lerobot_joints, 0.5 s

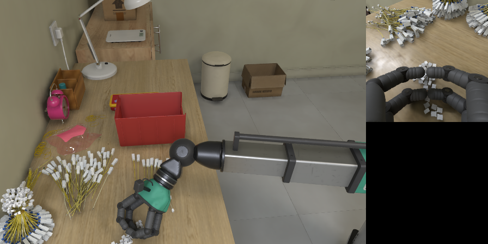R joints 57 134 134 47 -60 25, 649 -650 24, 80 -8 -60, -10 -100 0, 1, tips 18 -10 128, 18 7 127, -18 8 127, -18 -8 127. Torso joints 590. Camera 894 -272 698, -62 -50 -60, -63 77 0
{"j1.pos": 57.5, "j2.pos": 133.9, "j3.pos": 133.9, "j4.pos": 46.8, "j5.pos": -60.3, "j6.pos": 25.1, "grip.pos": 1, "thumb_x.pos": 18.4, "thumb_y.pos": -10.0, "thumb_z.pos": 127.8, "index_x.pos": 18.4, "index_y.pos": 7.3, "index_z.pos": 127.0, "middle_x.pos": -18.4, "middle_y.pos": 7.7, "middle_z.pos": 127.2, "ring_x.pos": -18.4, "ring_y.pos": -7.7, "ring_z.pos": 127.2, "t1.pos": 590.0}

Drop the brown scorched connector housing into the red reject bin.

{"j1.pos": 57.4, "j2.pos": 134.6, "j3.pos": 134.6, "j4.pos": 45.7, "j5.pos": -60.6, "j6.pos": 25.5, "grip.pos": 8, "thumb_x.pos": 18.4, "thumb_y.pos": -12.9, "thumb_z.pos": 130.4, "index_x.pos": 18.4, "index_y.pos": 12.6, "index_z.pos": 130.3, "middle_x.pos": -18.4, "middle_y.pos": 12.9, "middle_z.pos": 130.4, "ring_x.pos": -18.4, "ring_y.pos": -12.9, "ring_z.pos": 130.4, "t1.pos": 588.5}
